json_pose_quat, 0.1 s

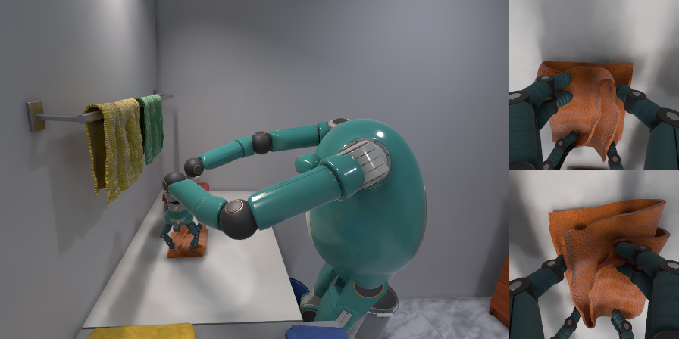R 573 49 819, 6 14 -99, -95 -30 -10, 51, tips 0 -35 146, 12 33 147, -12 33 147. L 539 164 821, -2 -13 -99, 96 28 -6, 50, tips 0 34 146, 12 -33 147, -12 -33 147. Base. Camera 170 946 1356, 16 -94 -29, -98 -19 6
{"right": {"position": [0.573, 0.049, 0.819], "rotation": [0.075, -0.807, 0.586, 0.015], "gripper": 0.051, "thumb": [0.000, -0.035, 0.146], "index": [0.012, 0.033, 0.147], "middle": [-0.012, 0.033, 0.147]}, "left": {"position": [0.539, 0.164, 0.821], "rotation": [0.029, 0.596, 0.800, -0.058], "gripper": 0.050, "thumb": [0.000, 0.034, 0.146], "index": [0.012, -0.033, 0.147], "middle": [-0.012, -0.033, 0.147]}, "base": [0.000, 0.000, 0.000]}

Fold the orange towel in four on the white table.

{"right": {"position": [0.576, 0.050, 0.819], "rotation": [0.078, -0.806, 0.586, 0.014], "thumb": [0.000, -0.035, 0.145], "index": [0.012, 0.034, 0.146], "middle": [-0.012, 0.034, 0.146]}, "left": {"position": [0.542, 0.165, 0.822], "rotation": [0.032, 0.596, 0.800, -0.057], "gripper": 0.051, "thumb": [0.000, 0.035, 0.145], "index": [0.012, -0.034, 0.146], "middle": [-0.012, -0.034, 0.147]}}
